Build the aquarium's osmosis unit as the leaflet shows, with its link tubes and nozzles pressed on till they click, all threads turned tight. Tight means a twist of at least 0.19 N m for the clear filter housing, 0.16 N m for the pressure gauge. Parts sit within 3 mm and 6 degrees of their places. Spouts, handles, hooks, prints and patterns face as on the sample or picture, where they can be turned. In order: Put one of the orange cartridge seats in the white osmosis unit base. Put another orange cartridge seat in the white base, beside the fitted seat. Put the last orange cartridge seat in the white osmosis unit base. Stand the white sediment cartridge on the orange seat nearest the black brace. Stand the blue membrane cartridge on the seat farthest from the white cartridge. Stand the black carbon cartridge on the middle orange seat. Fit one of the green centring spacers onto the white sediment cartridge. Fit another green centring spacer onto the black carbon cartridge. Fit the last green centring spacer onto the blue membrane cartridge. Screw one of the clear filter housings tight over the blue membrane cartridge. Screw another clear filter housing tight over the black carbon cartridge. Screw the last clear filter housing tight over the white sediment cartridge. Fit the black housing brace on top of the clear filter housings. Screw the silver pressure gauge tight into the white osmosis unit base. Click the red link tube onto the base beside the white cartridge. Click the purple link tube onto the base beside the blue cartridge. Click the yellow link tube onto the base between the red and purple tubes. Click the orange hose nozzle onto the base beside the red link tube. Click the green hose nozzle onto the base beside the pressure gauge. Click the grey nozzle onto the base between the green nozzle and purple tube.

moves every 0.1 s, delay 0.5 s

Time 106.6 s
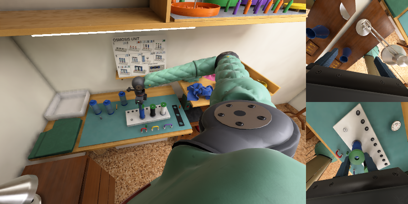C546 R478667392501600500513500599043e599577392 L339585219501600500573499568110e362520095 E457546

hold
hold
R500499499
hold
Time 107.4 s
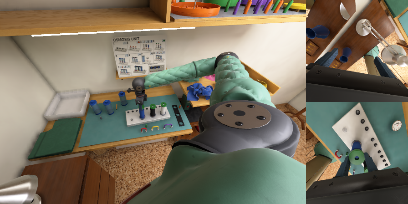C546 R478667392501600500513500599043e599577392 L339585219501600500573499568110e362520095 E457546

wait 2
R501504500
R501508500501500501500
R502509500
R502508499
R501505499
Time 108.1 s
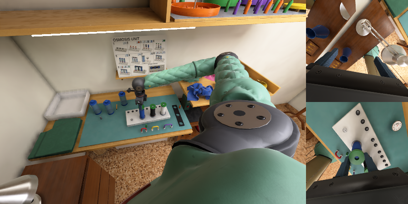C546 R477668392501600500513500599043e599577392 L339585219501600500573500568110e362520095 E457546

R501502500
R501500500
hold
hold
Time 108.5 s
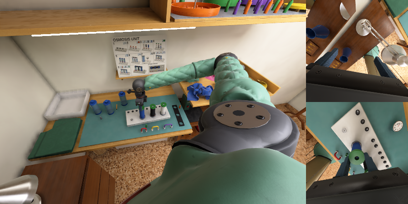C546 R478671392500600501513499599043e599579392 L339585219501600500573499568110e362520095 E457546

R501500500500500500513
hold
hold
hold
hold
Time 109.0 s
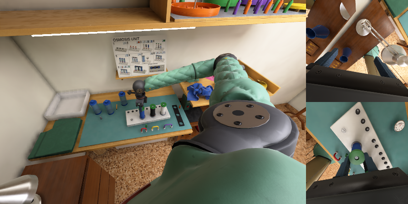C546 R477672392500600501513499599043e598579392 L339585219501600500573499568110e361520095 E457546

hold
hold
R499490500500500500524
R494482501500499500500
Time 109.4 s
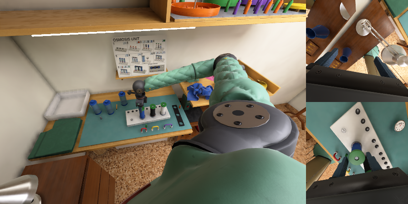C546 R477673392500600501513499599056e598579392 L339585219501600500573500568110e361520095 E457546

R480483503500495500500
R466489505500491500500e464505514
R454494508500486500500
R447495510500482500500
R444495510500478500500
R447495509500476500500
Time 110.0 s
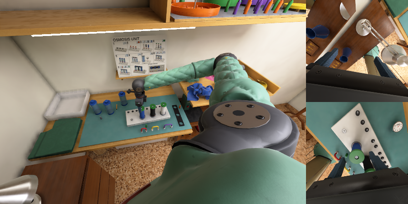C546 R475668393500600501511499599080e595579394 L339585219501600500573500568110e361520095 E457546

R448494509500475500500
R446494510501473500500e441502509
R447495510501473501500
R446495510500472501500
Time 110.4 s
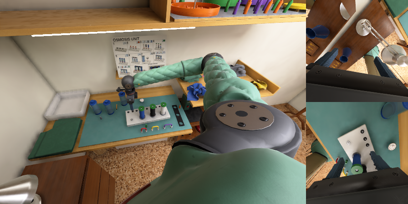C546 R455666397500600500488500599080e575582400 L339585220501600500573500568110e361520095 E457546

R447496510500472500500
R447495510500473500500
R447495510500475500500
R448495510500476501500
